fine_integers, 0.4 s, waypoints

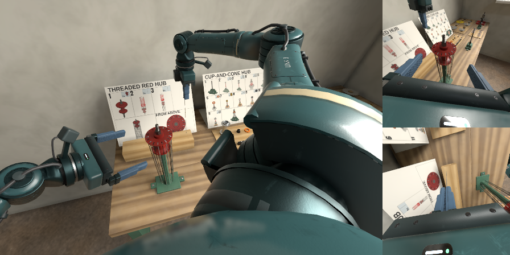R 436 -550 282, 0 0 -100, -77 64 0, 1. L 373 -209 314, -17 -92 -34, -94 25 -21, 110. Base. Head -55 43. Camera 77 -68 658, 42 -60 -68, -82 -57 0
43648,-55048,28219,13320,-28430,32,136,37269,-20932,31372,11368,-17318,10478,11000,0,0,0,-9652,7498

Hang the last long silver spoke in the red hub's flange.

42965,-50727,42476,18959,-25112,47,35,37261,-20924,31381,11367,-17318,10480,11000,-11,-7,-1,-9636,7497
